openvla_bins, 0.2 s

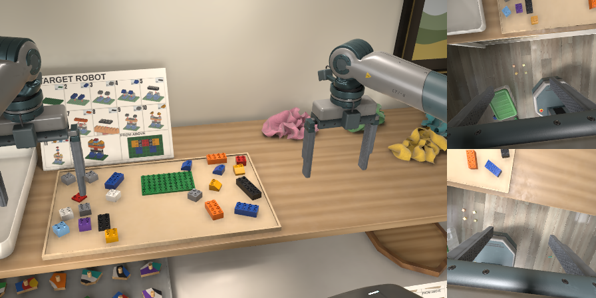R 255 41 1088, -1 85 52, 97 -12 21, 128. L -334 81 882, 0 85 52, 97 -12 20, 128. Base. Camera 859, 1 -86 -52

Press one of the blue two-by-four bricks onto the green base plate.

128 128 129 128 128 128 255 128 128 129 128 128 128 255 148 124 124
